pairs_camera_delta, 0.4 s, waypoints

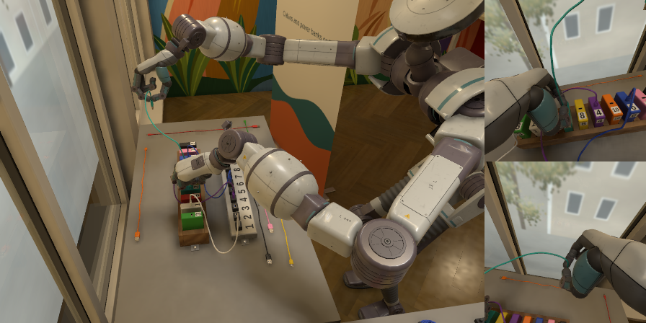R -295 -194 1197, -6 96 27, -100 -6 -2, 0, tips 24 45 134, 28 67 137, 9 55 79. L -164 72 1158, -17 53 83, 95 -14 29, 0, tips 24 -47 134, 28 -67 136, 9 -56 78. Base. Camera 880, 0 -79 -61

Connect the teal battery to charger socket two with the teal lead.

R: position x=-1 y=+1 z=+0 thumb thumb_x=+4 thumb_y=+25 thumb_z=-16 index index_x=+5 index_y=-24 index_z=-18 middle middle_x=+0 middle_y=+0 middle_z=+0 | L: position x=+0 y=+7 z=+6 rotation rx=-0.1 ry=+0.2 rz=-0.3 thumb thumb_x=+4 thumb_y=-25 thumb_z=-16 index index_x=+5 index_y=+24 index_z=-18 middle middle_x=+0 middle_y=+0 middle_z=+0 | base forward=+0 left=+0 turn_left=+0.0
